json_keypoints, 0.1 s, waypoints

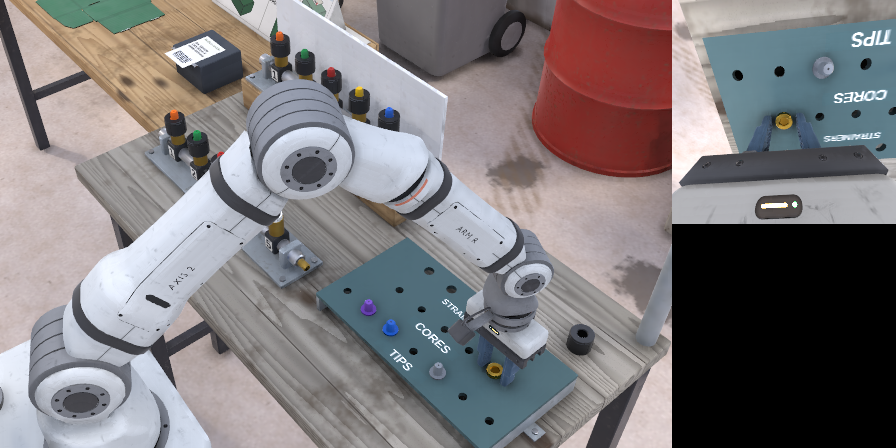R 572 -212 53, 0 1 -100, -7 100 1, 34. Base. Camera -29 -668 1048, 41 59 -70, 82 -58 -1
{"arm": {"points": [572.3, -212.5, 172.6, 574.3, -239.1, 52.5, 570.4, -184.8, 52.8]}, "base": [0.0, 0.0, 0.000]}

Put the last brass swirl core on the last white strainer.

{"arm": {"points": [572.5, -212.6, 172.8, 573.1, -222.1, 52.7, 571.6, -201.8, 52.8]}, "base": [0.5, 0.0, 0.000]}
